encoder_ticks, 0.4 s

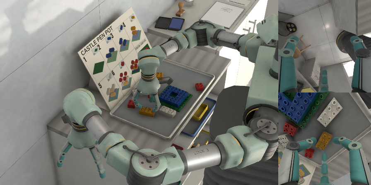R joints 72 36 -82 97 -140 109 118, 505 -183 859, -1 -1 -100, 4 100 -1, 53, tips 0 -33 147, 29 17 147, -31 17 146. L joints 99 47 -87 82 -129 124 -98, 553 330 1057, 0 0 -100, 0 -100 0, 142, tips 0 82 147, 71 -41 147, -71 -41 147. Torso joints 379. Base. Camera 88 1199 2171, 24 -72 -65, -95 -31 0
2867,2461,1114,3157,460,3283,3387,53,0,-33,147,29,17,147,-31,17,146,3173,2584,1056,2983,584,3461,936,142,0,82,147,71,-41,147,-71,-41,147,379,0,0,2048

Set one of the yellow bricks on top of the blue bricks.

2874,2438,1099,3135,451,3284,3372,52,0,-34,147,29,17,147,-30,17,147,3173,2585,1056,2984,584,3461,936,142,0,82,147,71,-41,147,-71,-41,147,379,0,0,2048
